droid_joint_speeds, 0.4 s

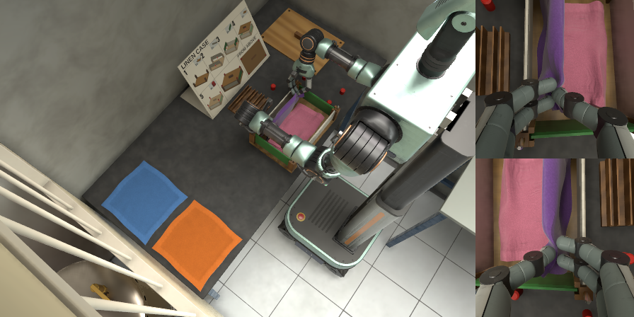R joints 7 -6 86 16 -98 2, 428 -109 940, -11 38 -92, 99 3 -11, 1, tips 0 -8 143, 12 10 145, -12 10 145. L joints 7 -8 83 20 -96 0, 429 73 940, -12 -47 -87, -99 6 10, 0, tips 0 6 142, 12 -6 145, -12 -7 145. Torso joints 938. Base. Camera 46 702 2368, 25 -28 -93, -78 -63 -2

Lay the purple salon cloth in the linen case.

[-0.13, -0.01, 0.10, -0.02, 0.02, -0.02, 1.00, 0.000, 0.000, 0.000, 0.000, 0.000, 0.000, 0.000, 0.000, 0.000, -0.10, 0.00, 0.06, 0.01, 0.00, -0.01, 1.00, 0.000, 0.000, 0.000, 0.000, 0.000, 0.000, 0.000, 0.000, 0.000, 0.000, 0.000, 0.000, 0.000]
